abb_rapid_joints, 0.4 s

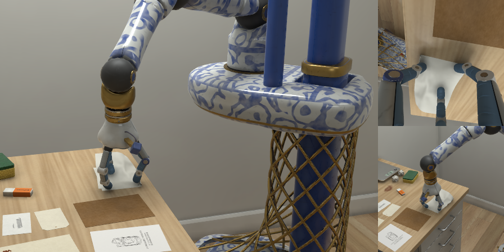R joints -69 71 28 59 -36 62 72, 162 578 778, 7 -9 -99, 89 45 2, 63, tips 0 -41 147, 33 19 146, -35 20 147. Torso joints 539. Camera -562 1726 1362, 41 -86 -32, -90 -44 2
MoveAbsJ [-68.8,70.9,27.9,58.9,-35.8,62.5,72.5], vmax, fine, tool0;
g_MoveTo 63.2;
Set_thumb [0.0,-41.1,146.9];
Set_index [32.6,19.0,146.3];
Set_middle [-34.7,19.9,146.6];
Set_torso [538.5];

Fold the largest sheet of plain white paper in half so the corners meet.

MoveAbsJ [-68.7,70.9,27.7,59.7,-35.6,61.8,73.4], vmax, fine, tool0;
g_MoveTo 82.9;
Set_thumb [0.0,-47.3,146.7];
Set_index [49.7,27.7,147.3];
Set_middle [-38.2,22.1,146.4];
